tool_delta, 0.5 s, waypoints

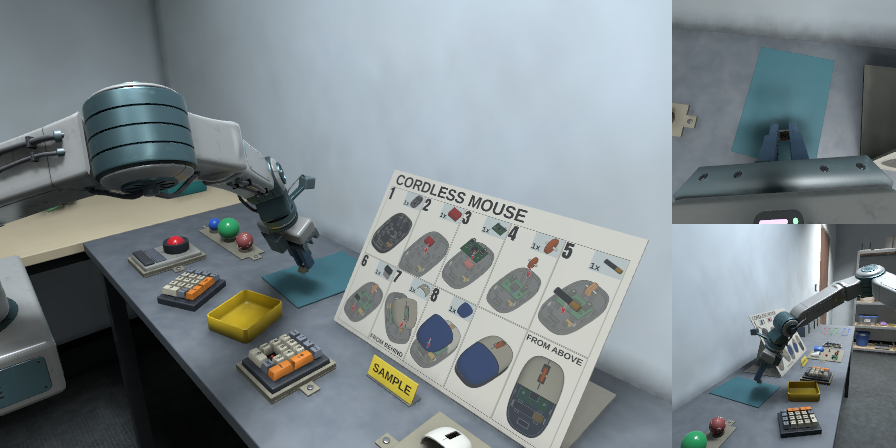R -68 442 885, 28 88 37, 80 0 -60, 13. Camera 505, 0 38 93, 100 1 0

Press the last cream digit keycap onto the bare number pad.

R448545440469500558498
